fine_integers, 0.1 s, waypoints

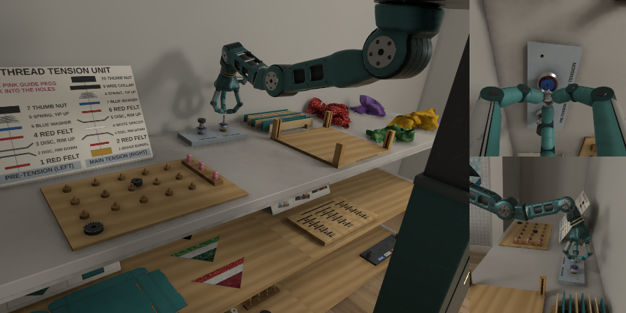R 723 -79 93, 0 0 -100, -88 47 0, 15, tips 0 -16 136, 14 8 136, -13 7 137. Base. Camera -267 725 431, 69 -62 -37, -63 -77 9
72318,-7909,9257,16215,-26894,-2,1490,0,-1627,13583,1423,821,13619,-1260,727,13694,0,0,0

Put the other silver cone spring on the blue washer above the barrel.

72321,-7944,6826,16234,-26905,25,71,0,-1436,13484,1151,588,13398,-994,547,13487,-1,-2,-3
